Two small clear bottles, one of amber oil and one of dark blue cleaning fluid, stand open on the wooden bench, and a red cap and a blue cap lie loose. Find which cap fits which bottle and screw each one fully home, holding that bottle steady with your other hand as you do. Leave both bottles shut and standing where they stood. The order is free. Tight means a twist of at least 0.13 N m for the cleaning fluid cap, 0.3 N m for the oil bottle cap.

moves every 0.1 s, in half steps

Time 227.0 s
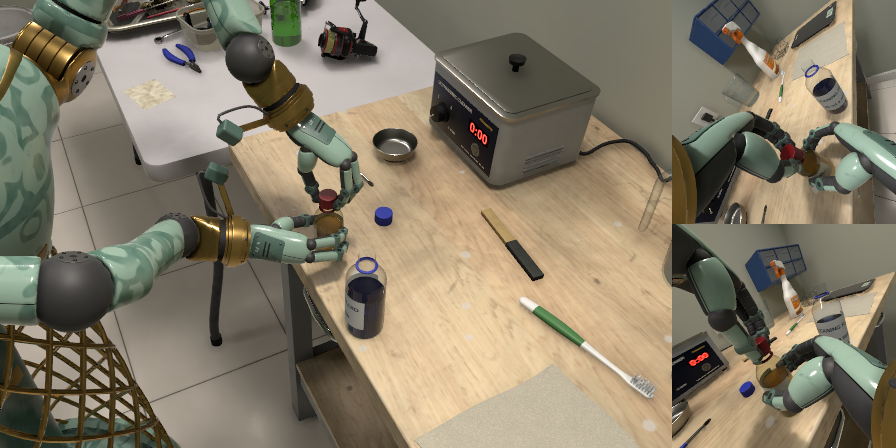C544 R498658411562534571575500434032t513516604i519560605m504561605e440619350 L498645412500600500404500528015t514475605i521448605m508448605e449564449

L499506496500592500500
L500504497499592499500
L499504496499598499500
L496504499500604500500
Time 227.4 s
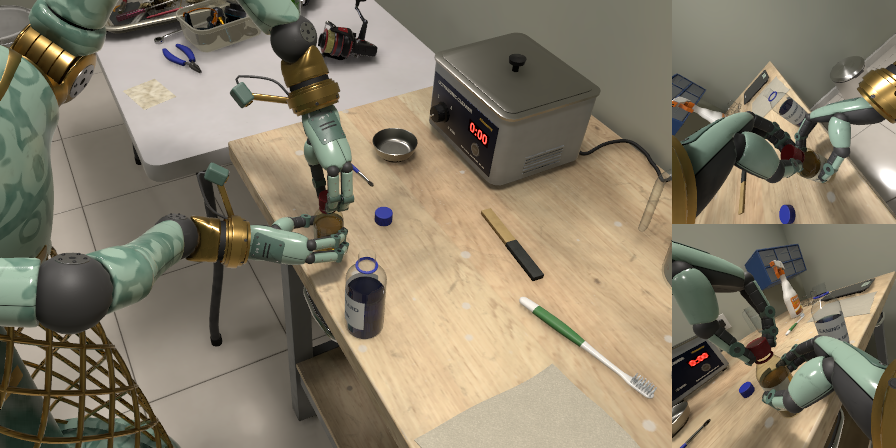C544 R498658410562534571575500434032t514516604i519560605m504561605e440620350 L499645411501600499455501589015t515475605i521448605m508448605e451562439

L494506500501608501500
L494506500501608501500
L494506500500608500500
L494506500500608500500
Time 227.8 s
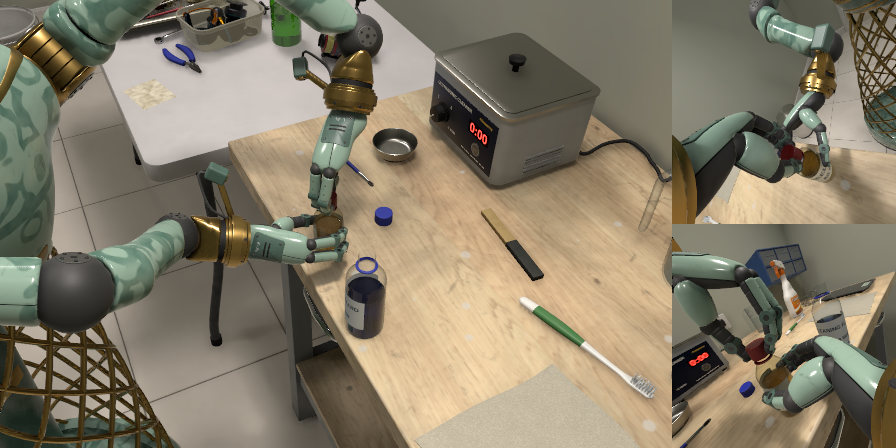C544 R498658411562534571575500434032t513516604i519560605m504561605e440619350 L499645411500600499535500594015t515475605i521448605m508448605e462573437

L496506501500608500500
L496506501500590500500
L494506503501548501500t498468485
hold
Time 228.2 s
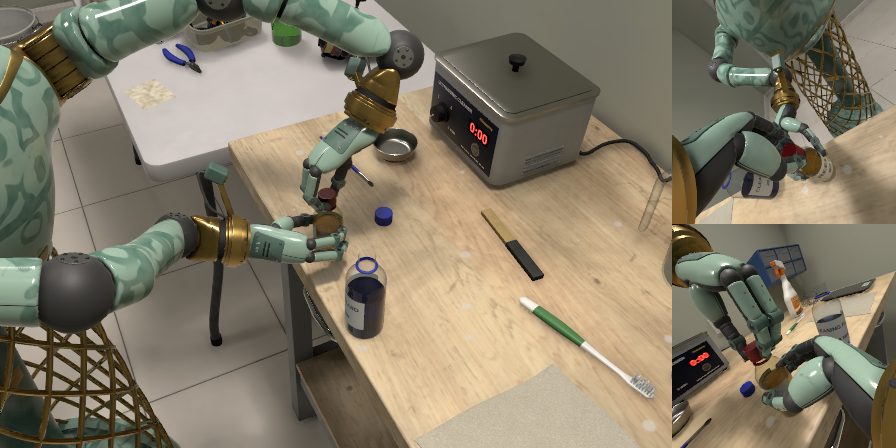C544 R498658411562534571575500434032t513515604i519559605m505561604e440619350 L499645411500600499576500565014t523475604i520447605m507451604e468584431

L494504503t493468486m498511495
hold
L496506501500510500500t491468486m498510495
Rt501533488i498481494m499490498 L494506503500534500500
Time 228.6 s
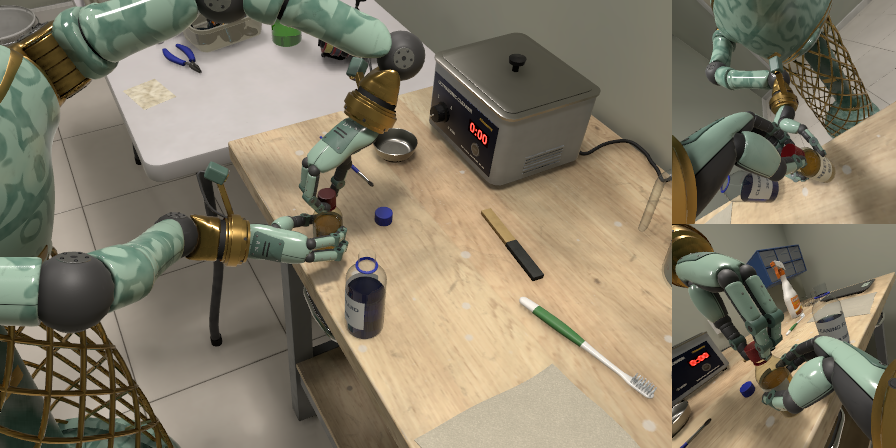C544 R498658411562534570575500434032t513515604i519559605m505561604e440620350 L498645411500600499580501559013t521475604i520447605m505451604e469584430

L496504504501552499500
L496506501501556499500t491469486
L496506501501548501500t490470486
L494504503501528501500t488470485
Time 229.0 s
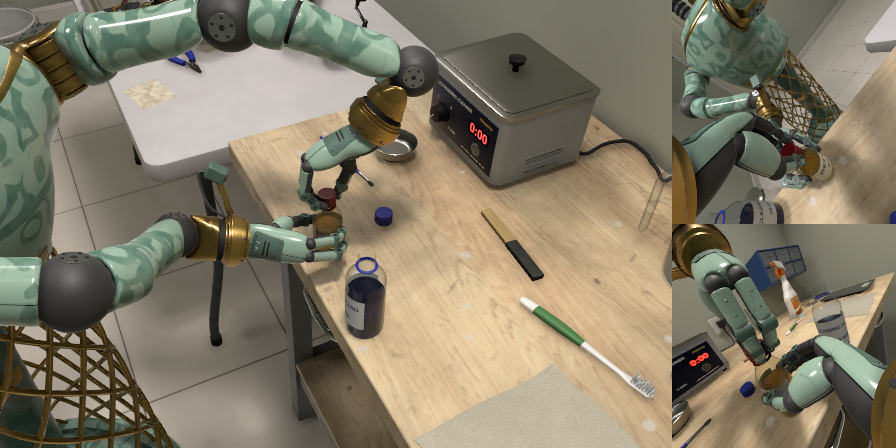C544 R498658411562534570575500434032t513515604i519559605m504560604e440620350 L498645411500600500596500528012t522474604i520446605m504452604e470590425

L496504504500510500500
Lt487470485
L494504503
Lt486470485
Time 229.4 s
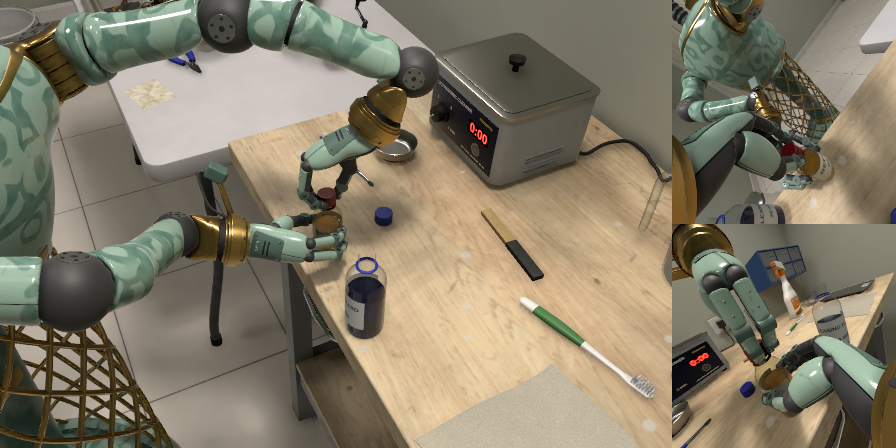C544 R498658411562534570575500434032t513515604i519559605m504560604e440620350 L498645411500600499596500526012t521474604i520446605m504452604e471590424

hold
L496504504500508500500t485470485
L496504504500526500500
L496504504501532501500
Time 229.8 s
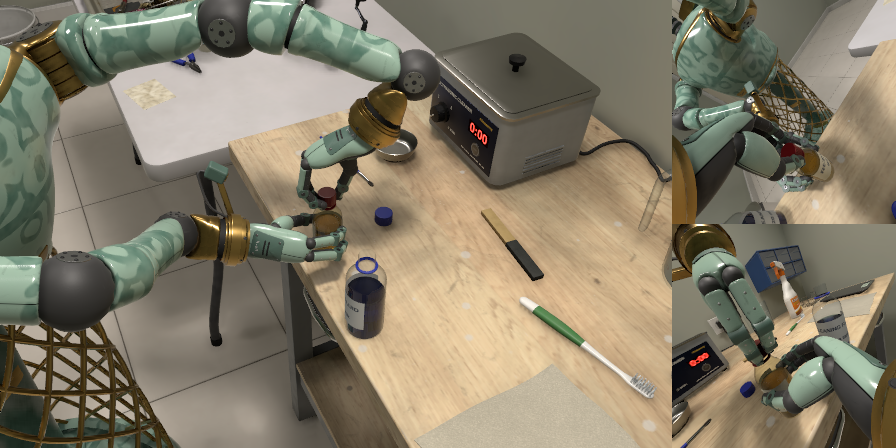C544 R498658411563534570575500434032t513515605i519559605m504560604e440620351 L498645412500600499598500518012t520474604i520446605m504452604e471591423

L494504503501520501500
hold
hold
L494504506501512499500
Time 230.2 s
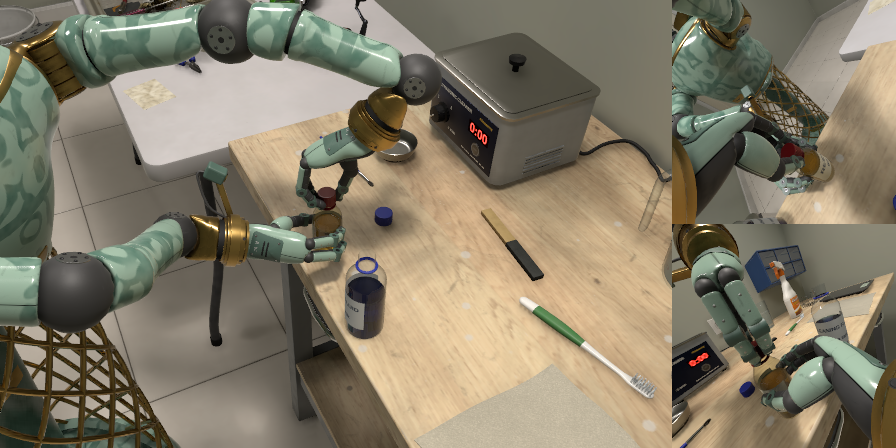C544 R498658411563534570575500434032t513514605i519558604m504559604e440620350 L498645412500600500600500510012t519474604i520446605m504452604e471592422

Ri498483495m500492499 L496504507500520500500
L496504504500514500500
hold
hold
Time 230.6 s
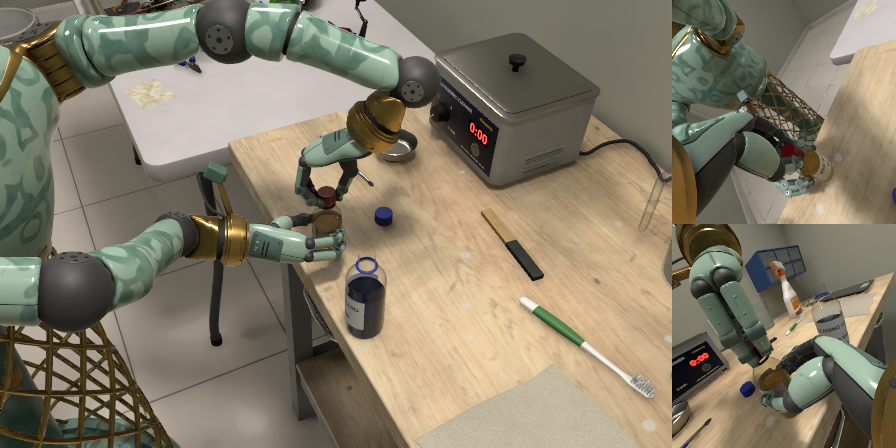C544 R498658411562534570575500434032t513514605i517558604m504559605e440620351 L498645412500600500600500503013t519474604i520446605m504452604e471592421

L497504506500512500500
L496504507500518500500
hold
L497506503503506500500m501508496
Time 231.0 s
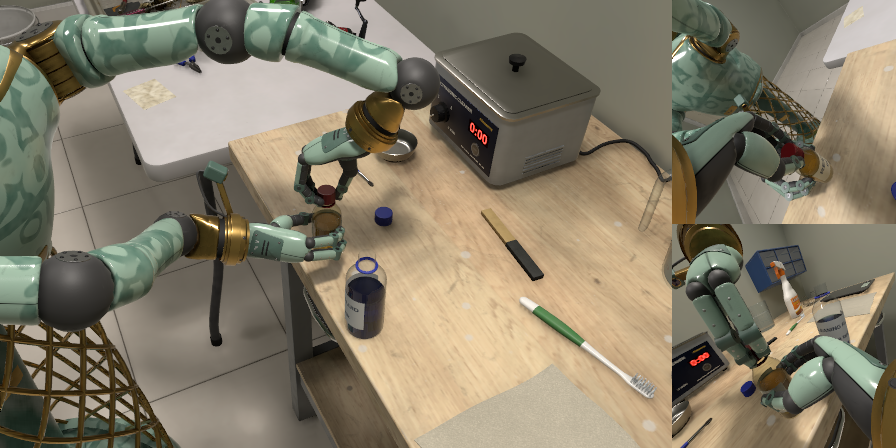C544 R498658411562534570575500434032t513513605i517557604m504559605e440620351 L498645413500600499600500496012t519474604i520446605m504452604e470591421

hold
hold
L496506504500518500500
L496506507500530500500
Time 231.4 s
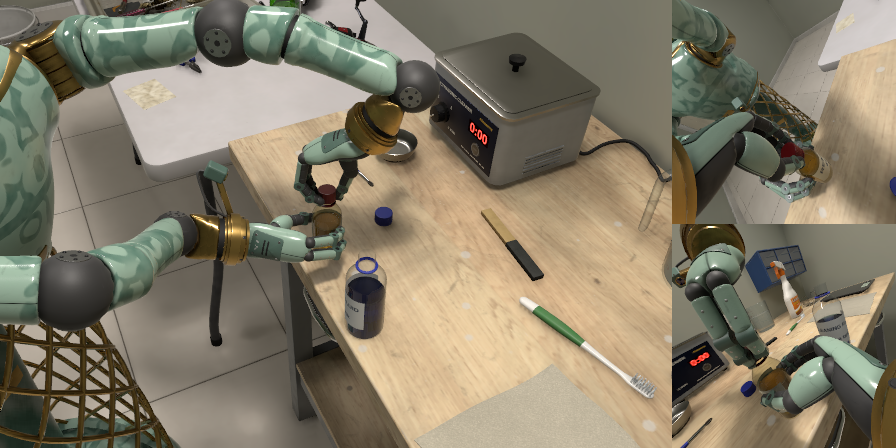C544 R498658411562534570575500434032t513513605i517557604m504559605e440620351 L498645413500600500599500488013t519474604i520446605m504452604e470592420

L497506506500522500500m501507497
hold
hold
Lm500506498
